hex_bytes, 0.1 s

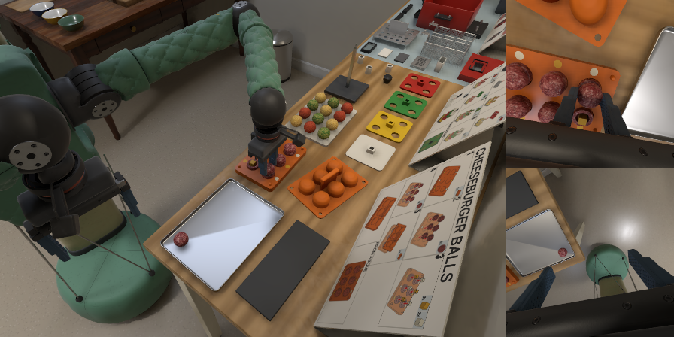R -265 440 264, 0 100 0, -76 0 -65, 110. L 17 669 596, 0 100 0, -62 0 -79, 35. Base. Camera 1579, -3 75 66, 100 4 0

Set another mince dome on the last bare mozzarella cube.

8008008008008008000007FD80382E800800800B4D800800800
